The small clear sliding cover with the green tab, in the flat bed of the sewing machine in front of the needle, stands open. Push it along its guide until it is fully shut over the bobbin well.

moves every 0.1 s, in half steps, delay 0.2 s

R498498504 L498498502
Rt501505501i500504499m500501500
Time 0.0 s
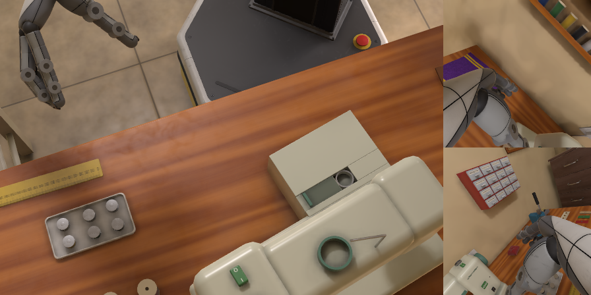C569 R456695352560549436427501432104t509490633i525612635m507613635r489613631e389725440 L602708341437543436423459548104t509510633i525388635m506387635r489387631e673729414

Rt504527505i501516493m500510499r500504499
R500498502t511565500i503531482m499525495r498513496 L500498504
Rt517592479i504536474m499537487r495532484
Rt517584465i503525479m498538478r494532482
Rt511550469i501511489m499521486r495527479
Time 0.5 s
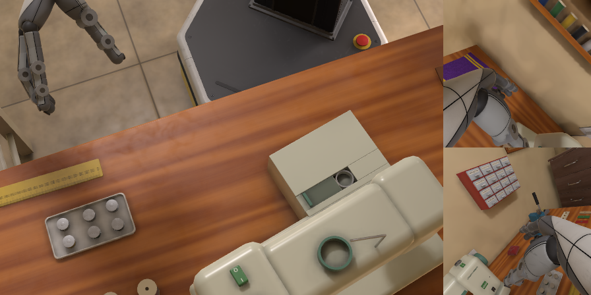C569 R456695352560549436427501432072t519552634i528642618m506639630r486630626e389725440 L602708341437543436423459548104t509510633i525388635m506387635r489387631e673730414

Rt505519484i500504495m499510491r497510491
Rt501506494i499500500m500502498
Rt499495500i492477518m499479513r500487511
Rt497479498i490440529m499421518r503443522
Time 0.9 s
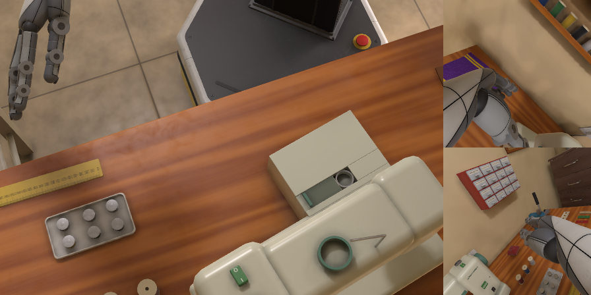C569 R456695352560549436427501432039t530601605i528651610m505662614r481654608e389725440 L602708341437543436423459548104t509510633i525388635m506387635r489387631e673730414

Rt494459489i492414522m501393481r506402497
Rt494453483i497433507m503418450r507410454
Rm502466452r506452444
hold
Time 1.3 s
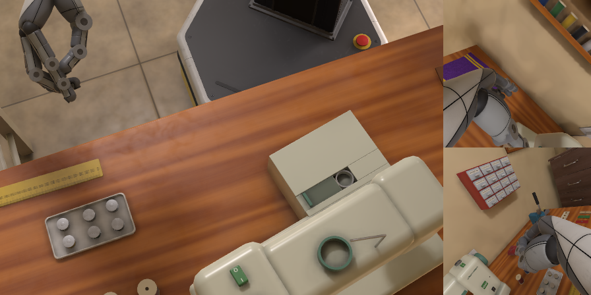C569 R456695352560549436427501432000t523561600i517573639m506552602r487553607e389725440 L602708341437543436423459548104t509510633i525388635m506387635r489387631e673730414

Ri500496499m500499494
Rt500498499i501495498r500500497
R504504502498498504500
R514512497498494508500
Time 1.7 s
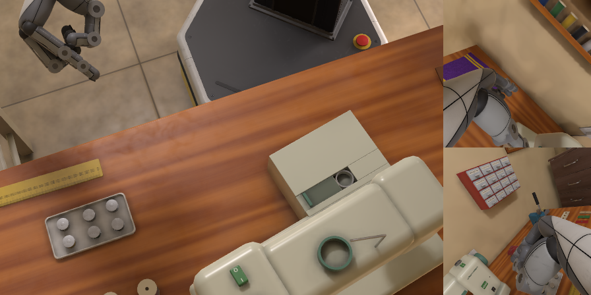C569 R456695352560549436427501432000t523549587i518556636m506547581r490543573e389725440 L602708341437543436423459548104t509510633i525388635m506387635r489387631e673730414

R528524492499490514500
R539534488497484522500i499502501
R549540487496480528500
R553544485496480530500
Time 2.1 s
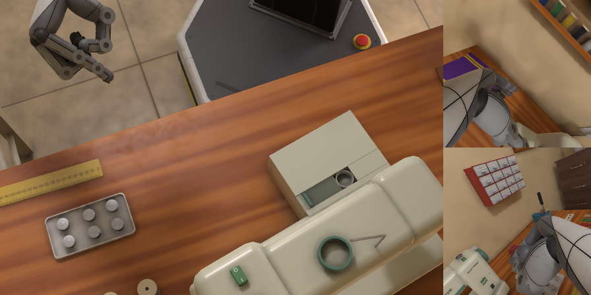C569 R461700350559554440432493427000t522547587i519550634m506547580r490543572e390726438 L602708341437543436423459548104t509510633i525388635m506387635r489387631e673730414

R555546485496480530500
R555546485496478530500
R555546485496478530500
R555546485496478530500e524512469
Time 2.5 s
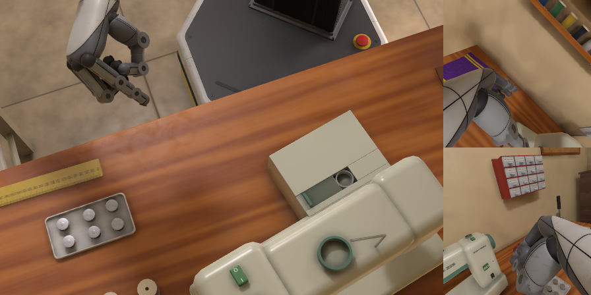C569 R472710346554565446447477418000t522548587i519552634m506547580r490543572e393727434 L602708341437544436423459548104t509510633i525388635m506387635r489387631e673729414

R557546485496478530500
R557546485496478530500
R557544485496480530500
R555546485496480530500
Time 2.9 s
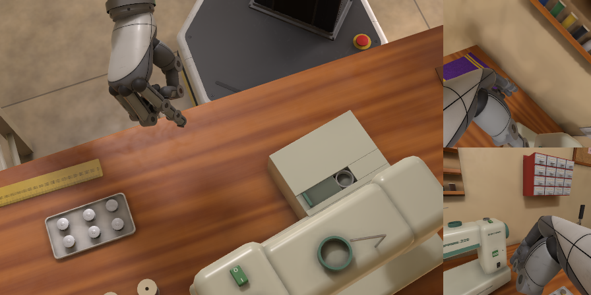C569 R483719343548573452464466413000t522548587i519552634m506547580r490543572e397728429 L602708341437544436423459548104t509510633i525388635m506387635r489387631e673730413

R557546485496478528500
R555546485496478528500
R555546485496478530500
R555548485496480530500
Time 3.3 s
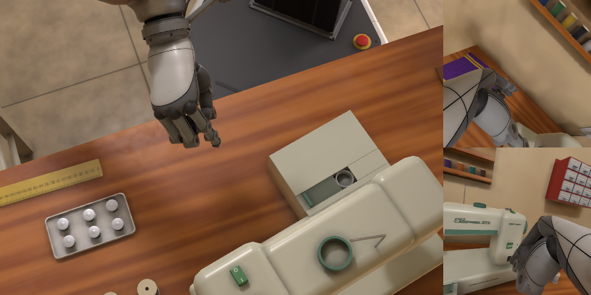C569 R495731339537582456489457410000t522548587i519552634m506547580r490543572e404727421 L602708341437544436423459548104t509510633i525388635m506387635r489387631e673729413

R555550487496480530500
R555550487496478530500e540500466
R553546487496480528500e538504468
R547542487497482526500
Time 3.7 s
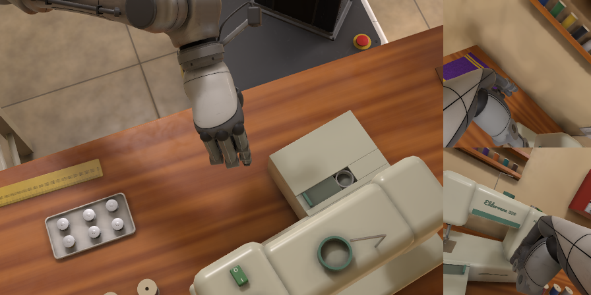C569 R505740336526587458509455411000t522548587i519552634m506547580r490543572e410726415 L602708341437544436423459548104t509510633i525388635m506387635r489387631e673729413

R538534492497486520500
R526524497497490514500
R512512499498494508500
hold
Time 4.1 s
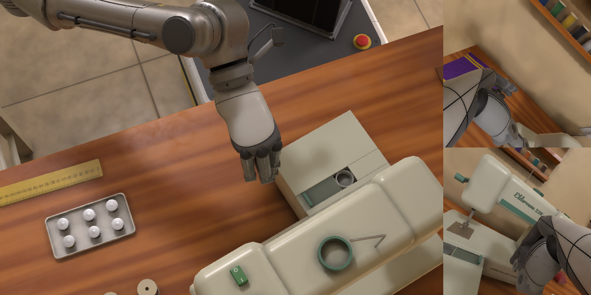C569 R515749334515590458528456415000t522548587i519552634m506547580r490543572e418726409 L602708341437544436423459548104t509510633i525388635m506387635r489387631e673729413

R500498502
hold
hold
hold
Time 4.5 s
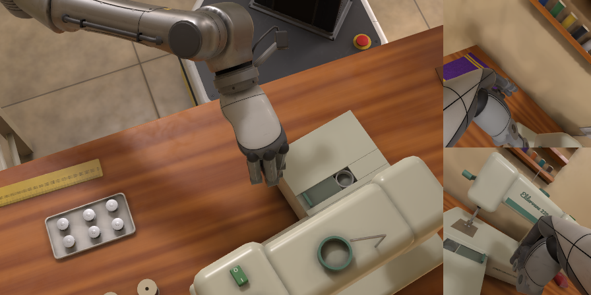C569 R515750334514590459530456415000t522548587i519552634m506547580r490543572e419725408 L602708341437543436423459548104t509510633i525388635m506387635r489387631e673729413

hold
R498496504
hold
R498496504
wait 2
R508512494
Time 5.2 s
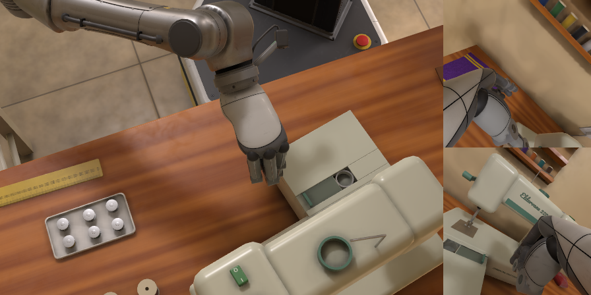C569 R515749334514590459529456415000t522548587i519552634m506547580r490543572e419725408 L602708341437543436423459548104t509510633i525388635m506387635r489387631e673729413

R517528483
R527546474
R533554474
R533548480
R531536488
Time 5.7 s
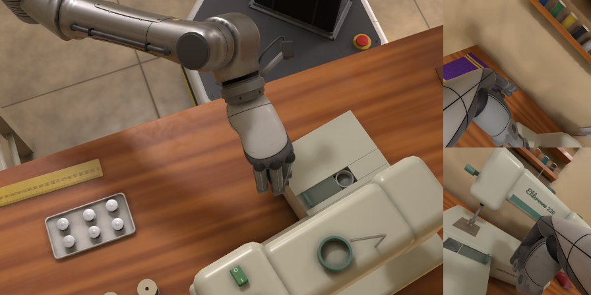C569 R519756330514590459530457415000t522548587i519552634m506547580r490543572e424730405 L602708341437544436423459548104t509510633i525388635m506387635r489387631e673729413

R526522499 L498496504
R522512507
R519504511
R519500513e514514495
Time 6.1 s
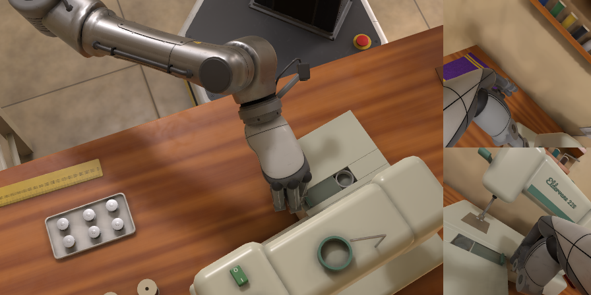C569 R525763327514590459530457415000t522548587i519552634m506547580r490543572e429733404 L602708341437544436423459548104t509510633i525388635m506387635r489387631e673729413

R519498513
R517498513
R517496513
R517496513
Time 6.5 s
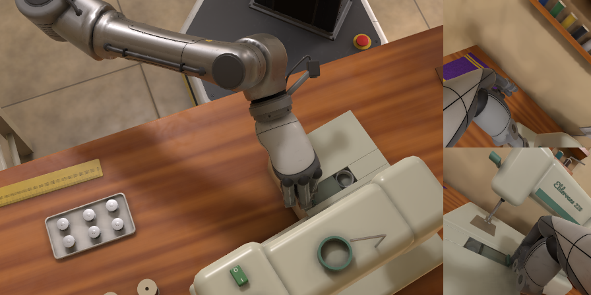C569 R529764329514590459529456415000t522548587i519552635m506547580r490543572e432735402 L602708341437544436423459548104t509510633i525388635m506387635r489387631e673729413

R517498513
R515498511
R513498509
R508498508i500499500
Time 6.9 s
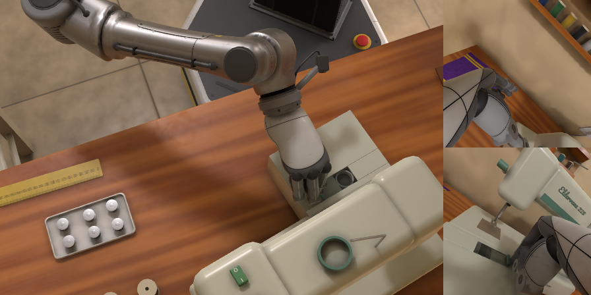C569 R532764332514590459529456415000t522548587i519552635m506547580r490543572e434736401 L602708341437543436423459548104t509510633i525388635m506387635r489387631e673729413

hold
hold
hold
R496486504
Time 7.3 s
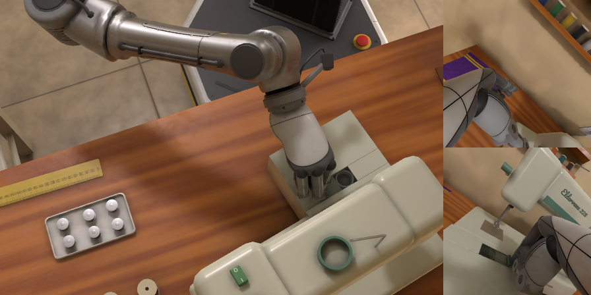C569 R533764332514590459529456415000t522548587i518552635m506547580r490543572e435735401 L602708341437544436423459548104t509510633i525388635m506387635r489387631e673729413

R488470507
R481448517
R474434528
R473424546
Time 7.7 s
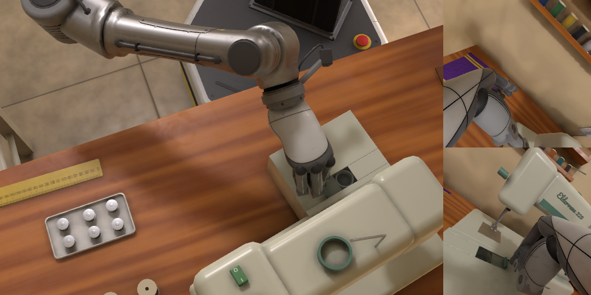C569 R532759333514590459529456415000t522548587i519550634m506547580r490543572e433732401 L602708341437543436423459548104t509510633i525388635m506387635r489387631e673729413

R471422558i500501500e469460512
R476432563
R477446561
R483464549500500500500
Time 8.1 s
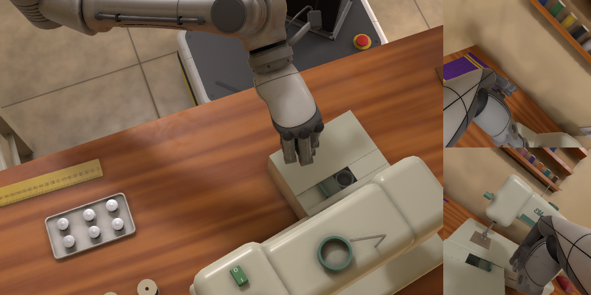C569 R526744344515590458529456415000t522547587i519549634m506547580r490543572e426724404 L602707341437543436423459548104t509510633i525388635m506387635r489387631e673729413

R488478533
R495490518
hold
hold
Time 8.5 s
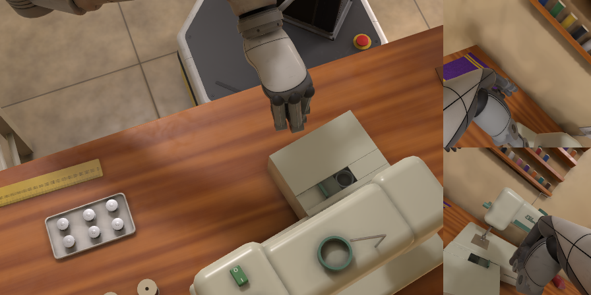C569 R524739351515590458529455415000t522547587i519549634m506547580r490543572e423720405 L602707341437543436423459548104t509510633i525388635m506387635r489387631e673729413

hold
Rt500501502i499505502m500500501
Rt498500516i498519505m500501512r500499505
Rt494483540i500540506m499511534r499502528
Rt488454544i505552501m499541550r498524551
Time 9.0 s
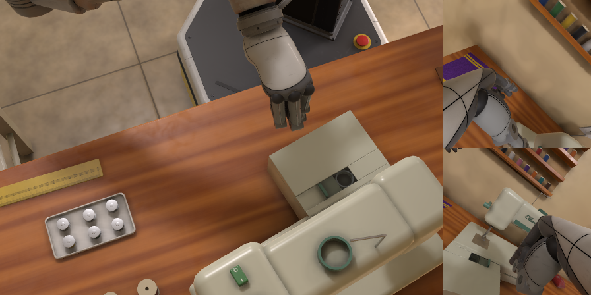C569 R524739351515590458529456415000t522548591i518555636m506546584r490543573e423720405 L602708341437543436423459548104t509510633i525388635m506387635r489387631e673729413

Rt489447528i505542497m500556540r496562551
Rt493461507i506525496m501546518r500561529
Rt497482498m501523502
Rm501514499r502516498
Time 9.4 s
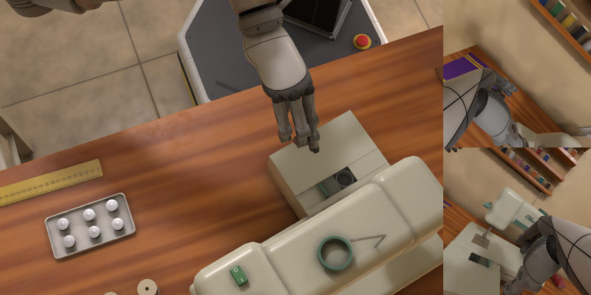C569 R524739351515590458529456415092t510496635i523609636m506599636r487595633e423720405 L602708341437543436423459548104t509510633i525388635m506387635r489387631e673729413

Rr501509499
Rm500505500
hold
hold
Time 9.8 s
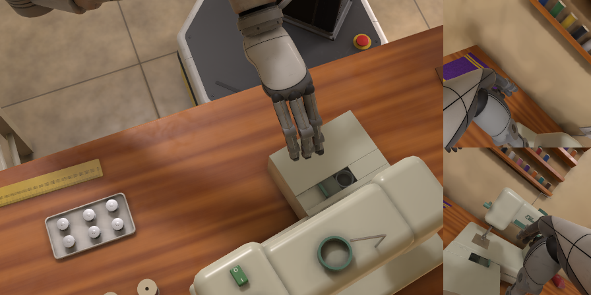C569 R524739351515590458529456415104t509490633i525612635m507613635r489613631e423720405 L602708341437543436423459548104t509510633i525388635m506387635r489387631e673729413

hold
hold
hold
hold
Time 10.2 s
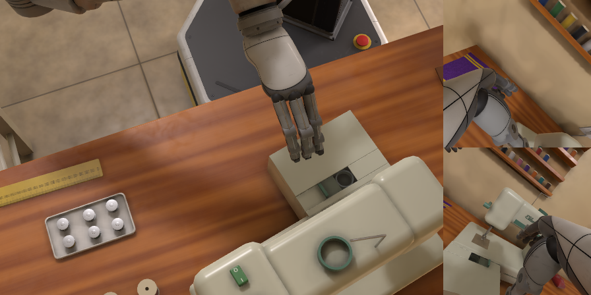C569 R524739351515590458529456415104t509490633i525612635m506613635r489613631e423720405 L602708341437543436423459548104t509510633i525388635m506387635r489387631e673729413

hold
hold
hold
hold
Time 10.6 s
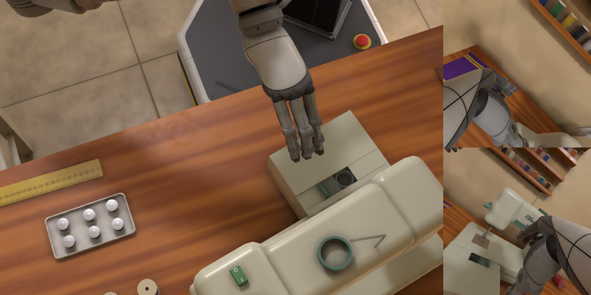C569 R524739351515590458529456415104t509490633i525612635m506613635r489613631e423720405 L602708341437543436423459548104t509510633i525388635m506387635r489387631e673729413

done
